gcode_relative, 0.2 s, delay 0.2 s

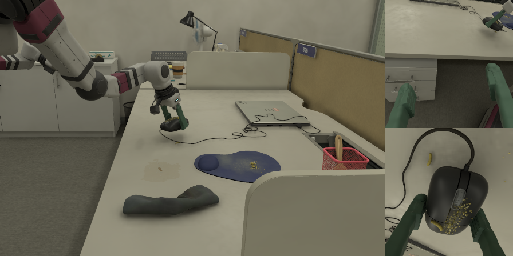R 582 -192 61, 41 -2 -91, 5 100 0, 62. L 494 308 172, 49 -71 -50, -63 -69 36, 100. Camera -264 -992 435, 72 62 -32, 65 -76 2

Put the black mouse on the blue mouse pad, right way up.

T1 G91 G1 X-4.0 Y-45.1 Z0.6 A0.0 B0.0 C0.0 S53.7
T2 G91 G1 X0.1 Y-0.1 Z0.0
